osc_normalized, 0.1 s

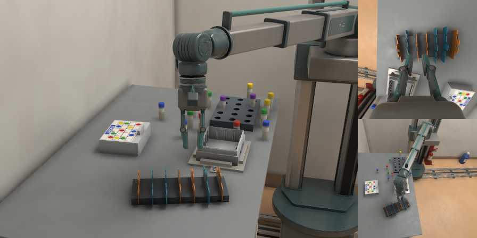R 940 -430 143, 21 6 -97, 25 -97 -1, 22. Base. Camera 1866 -237 635, -88 -22 -41, -24 97 0

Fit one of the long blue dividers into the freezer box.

[0.050, -0.153, -0.029, 0.003, -0.013, 0.008, 0.54, 0.000, 0.000, 0.000]
